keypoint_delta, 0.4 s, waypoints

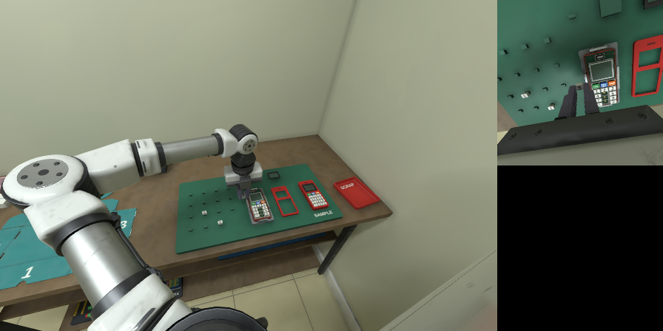R -17 495 418, 0 100 0, 97 0 23, 14. Base. Camera 568, 0 66 76, 100 0 0

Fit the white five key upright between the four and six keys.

R555510469504501501495501499 B500500500
